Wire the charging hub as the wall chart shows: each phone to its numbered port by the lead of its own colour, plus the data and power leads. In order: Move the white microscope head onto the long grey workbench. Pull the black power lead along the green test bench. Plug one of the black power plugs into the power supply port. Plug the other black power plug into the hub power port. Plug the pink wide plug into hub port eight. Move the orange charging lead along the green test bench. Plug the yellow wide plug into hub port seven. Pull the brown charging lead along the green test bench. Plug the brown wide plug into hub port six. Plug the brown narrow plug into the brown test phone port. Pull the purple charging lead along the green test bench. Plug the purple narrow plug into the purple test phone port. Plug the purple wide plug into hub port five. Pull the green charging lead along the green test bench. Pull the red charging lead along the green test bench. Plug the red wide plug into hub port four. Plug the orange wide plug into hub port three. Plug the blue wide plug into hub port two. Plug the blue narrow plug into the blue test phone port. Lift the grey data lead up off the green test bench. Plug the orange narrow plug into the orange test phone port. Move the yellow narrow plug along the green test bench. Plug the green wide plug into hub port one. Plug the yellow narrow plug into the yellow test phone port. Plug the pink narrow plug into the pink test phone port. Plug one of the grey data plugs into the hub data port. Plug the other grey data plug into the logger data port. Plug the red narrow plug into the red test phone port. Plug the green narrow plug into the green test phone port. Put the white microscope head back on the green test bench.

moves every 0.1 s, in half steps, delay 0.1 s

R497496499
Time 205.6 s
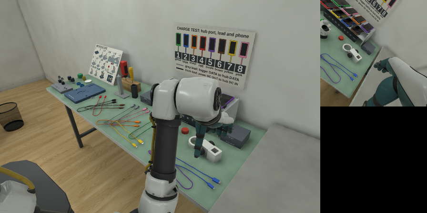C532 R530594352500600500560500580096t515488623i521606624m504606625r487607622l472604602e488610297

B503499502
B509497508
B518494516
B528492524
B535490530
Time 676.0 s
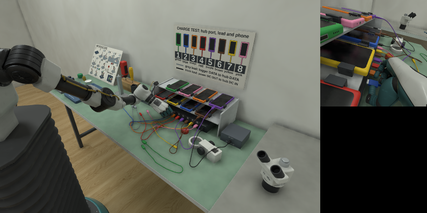C532 R507668497543588519566484426010t518529606i518565608m507544574r490540566l478539559e428607441

R487502480500494500500
R486502478498494501500
R488500482498496501500
hold
hold
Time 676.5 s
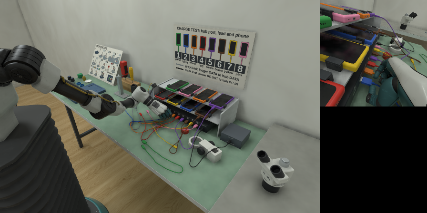C532 R505669493542589520568484429008t518530606i518564608m507544574r490540566l478539560e429612432

hold
Rt500504500i501495500
hold
Rt500501500i501495500
Rt500497500i500495500
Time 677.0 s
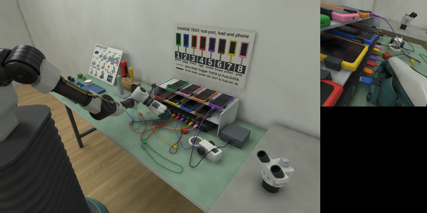C532 R504669492541589520568484429003t517533606i519559608m507544574r490540566l478539560e429612432

Rt500497500i500495500
Ri500495500
Ri501495500
Rt501505499i501496498r500500499l501500499
Rt501512495i502491494m500500497r500500497l501501498
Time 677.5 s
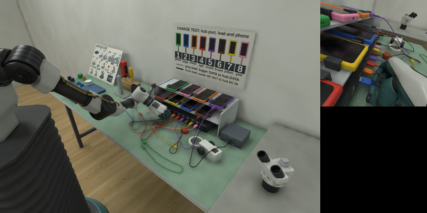C532 R504669492541589520568484429003t517530606i519553608m507544574r490540566l478539560e429612432

Rt501515493i502490492l501500497
R497494499t501511494i502490493m500500497r500500497l501500497
R497492499t502512493i503488491m500500497r500500497
R499492503t502513492i503486490m500500497r500500497l501500498
R502492503t502515490i504484488m500500497r500500497l500500498
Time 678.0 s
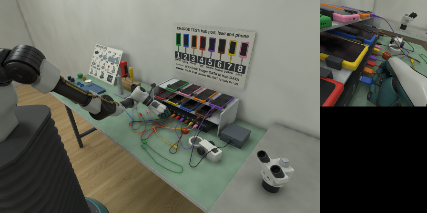C532 R504669493541589520568484429000t518534607i519554608m507544569r490540562l479539556e429612432

R505492504t502517489i504483487m500500497l500500498
R506492506502500499500m500500497r500501497l500501498
R508492509m500500497l500501498
R511494509m500500497
R511494509t502519488i504482487m500501498r500501499l500501499
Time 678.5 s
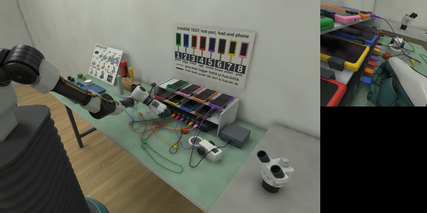C532 R504668494541589520568484429000t517534607i519554608m507544564r490540558l479540552e429611434

R508492509
R509492511
Rr500501499l500501499
hold
hold
R504494502t501510495i502490494
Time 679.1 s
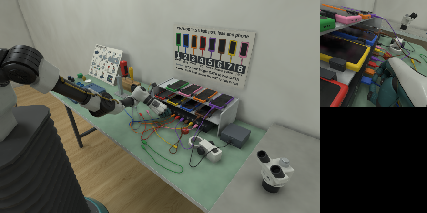C532 R505668494541589520568484429000t517534607i519554608m507545563r490542556l478542551e428610436

R498494497500500500500t500499500i500499500l500500501
Rt500498500i500502500
R497494499t500496500i499505500
R496490498t500492501i498512500m500499503r500499502l501499502
R495484496t500500499i499506500m500499505l501498502
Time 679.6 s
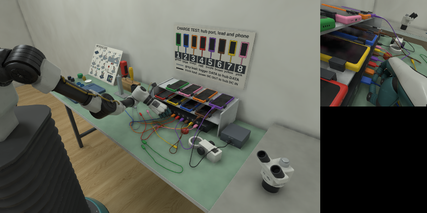C532 R505668494541589520568484429003t518532607i519555608m507545563r490542556l478542552e429611434

R488464493500498500500t500500499i499506499m500499507r500499506l500499502
R476442492498494501500m499500506l501498503
R449440503498478504500i500502500m499500505r500500503l500499505
R421450519498462508500m500500503r500500502
R404466533495452511500m500500502r500500502
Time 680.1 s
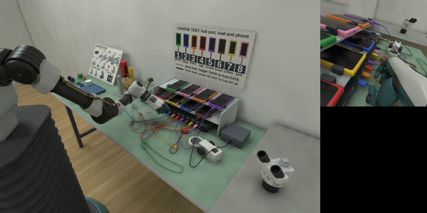C532 R499659494539589522574484434010t518529606i518565607m506543572r490540563l479539556e433613424

R396480543493446512500l501500502
R392492548493444512500m500500501r500500502
R393496549493444512500
R395498548492444510500
R395496548491444508500
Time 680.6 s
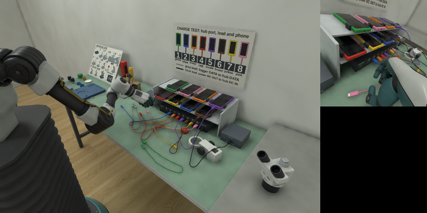C532 R471654505516594530597490477010t518529606i518565608m506543574r490540565l479539560e428619416

R393498549490442507500
R395502548490442507500
R393512549490444507500
R401524547489448505500
R427538532492462503500
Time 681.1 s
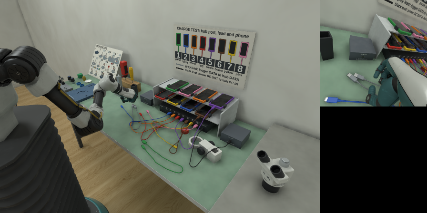C532 R442656518495597524595497530010t518529606i518565608m506543574r490540566l479539560e414624419

R461546517496478501500
R484532506
R496508501
R498498497
hold
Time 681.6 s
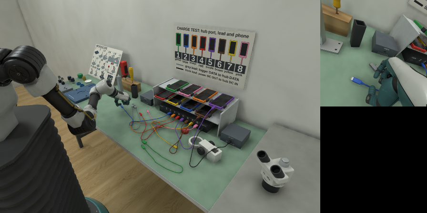C532 R431665523490598518588500548010t518529606i518565608m506543574r490540566l479539560e406626422

hold
hold
R500496500
R500498500
hold
hold
